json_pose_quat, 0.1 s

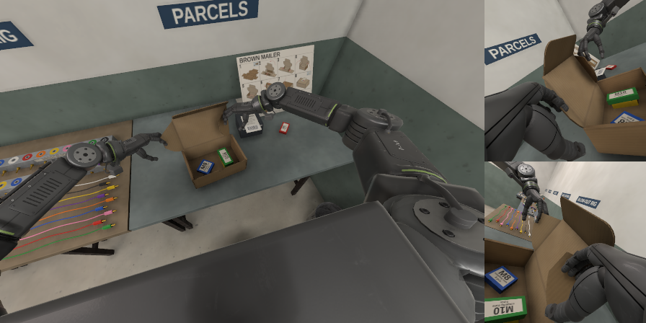R 577 -109 183, -5 43 -90, 43 82 37, 51, tips 13 8 104, 18 70 105, 4 73 105, -11 72 102, -23 73 92. L 528 180 179, 9 -42 -90, -65 66 -38, 54, tips 13 -8 105, 16 -71 106, 5 -78 105, -11 -71 102, -23 -73 92. Base. Head -16 58. Camera 120 -18 662, 50 -14 -85, -27 -96 0
{"right": {"position": [0.577, -0.109, 0.183], "rotation": [0.071, -0.212, -0.952, -0.211], "gripper": 0.051, "thumb": [0.013, 0.008, 0.104], "index": [0.018, 0.070, 0.105], "middle": [0.004, 0.073, 0.105], "ring": [-0.011, 0.072, 0.102], "little": [-0.023, 0.073, 0.092]}, "left": {"position": [0.528, 0.180, 0.179], "rotation": [0.032, 0.347, -0.911, 0.218], "gripper": 0.054, "thumb": [0.013, -0.008, 0.105], "index": [0.016, -0.071, 0.106], "middle": [0.005, -0.078, 0.105], "ring": [-0.011, -0.071, 0.102], "little": [-0.023, -0.073, 0.092]}, "base": [0.000, 0.000, 0.000], "head": [-0.273, 1.020]}

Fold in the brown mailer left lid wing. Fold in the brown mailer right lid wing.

{"right": {"position": [0.595, -0.115, 0.189], "rotation": [0.115, -0.293, -0.925, -0.214], "middle": [0.003, 0.073, 0.106], "ring": [-0.011, 0.072, 0.101]}, "left": {"position": [0.542, 0.174, 0.188], "rotation": [0.065, 0.431, -0.872, 0.224], "index": [0.014, -0.066, 0.105], "middle": [0.010, -0.081, 0.105]}}
